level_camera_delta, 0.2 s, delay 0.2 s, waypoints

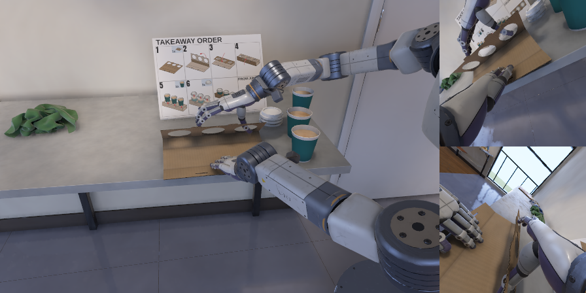R 12 452 826, -27 96 -4, -95 -28 -16, 96, tips 13 -36 106, 23 129 108, 4 130 108, -13 131 104, -31 125 83. L 53 546 661, -5 99 13, 32 14 -94, 30, tips 56 -104 75, 27 -143 97, 5 -155 99, -17 -144 98, -40 -123 85. Base. Camera 1279, 0 52 85, 100 0 0

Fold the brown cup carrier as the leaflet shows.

R510520465500500500500t503500499i500501499m500500501l501499502 L501511496494500497485t499500500i501502502m499512513r500503503l500500500 B500500500
